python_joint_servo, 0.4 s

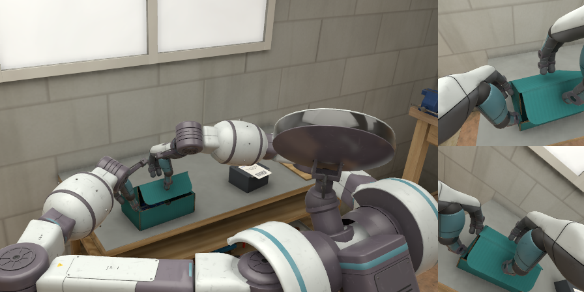R joints 116 22 -74 103 43 -92 72, 798 77 974, 12 1 -99, 99 2 12, 59, tips 20 16 153, 30 95 155, 6 96 155. L joints 120 59 -87 109 67 -52 71, 798 192 915, 2 -42 -91, -100 -9 2, 49, tips 22 -23 153, 30 -92 154, 6 -93 154. Torso joints 328. Base. Camera -423 693 1784, 73 -51 -45, -55 -83 5
right.servo_j([2.018, 0.392, -1.297, 1.799, 0.747, -1.598, 1.252])
right.gripper.move(0.059)
right.move_thumb(0.020, 0.016, 0.153)
right.move_index(0.030, 0.095, 0.155)
right.move_middle(0.006, 0.096, 0.155)
left.servo_j([2.088, 1.036, -1.525, 1.900, 1.162, -0.912, 1.232])
left.gripper.move(0.049)
left.move_thumb(0.022, -0.023, 0.153)
left.move_index(0.030, -0.092, 0.154)
left.move_middle(0.006, -0.093, 0.154)
torso.move(0.328)
base.move(0.000, 0.000, 0.000)

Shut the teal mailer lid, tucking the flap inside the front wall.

right.servo_j([1.961, 0.431, -1.377, 1.926, 0.477, -1.554, 1.366])
right.gripper.move(0.042)
right.move_thumb(0.023, 0.024, 0.153)
right.move_index(0.029, 0.095, 0.154)
left.servo_j([2.081, 1.031, -1.530, 1.896, 1.154, -0.909, 1.235])
left.move_thumb(0.021, -0.023, 0.153)
left.move_index(0.030, -0.093, 0.155)
